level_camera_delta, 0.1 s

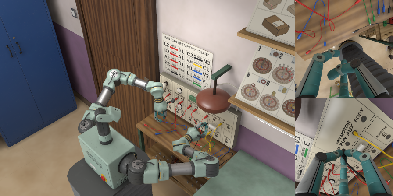R 270 1313 1315, 73 0 68, 0 100 0, 6, tips 0 -11 146, 9 5 146, -9 5 146. L 13 1322 1400, 13 98 -11, 73 -17 -66, 29, tips 0 -28 102, 17 -10 147, -17 -9 146. Base. Camera 1551, -4 63 78, 100 7 0

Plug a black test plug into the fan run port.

R524517519500500500511t500520488i473483477m525484480 L518500481494500493501t500500500i500500500m500500500 B500500500
